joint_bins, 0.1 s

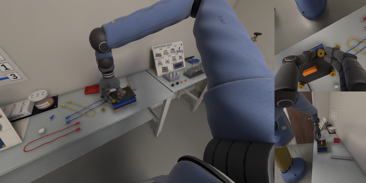R joints 119 29 -111 125 -71 17 119, 604 -75 124, 0 0 -100, 43 90 0, 26, tips 0 -25 177, 15 23 178, -15 23 179. Torso joints 617. Base. Camera 133 -37 590, 69 -29 -66, -39 -92 0

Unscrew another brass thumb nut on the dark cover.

126 129 131 128 126 127 165 44 128 128 128 128 128 128 128 128 128 128 128 128 128
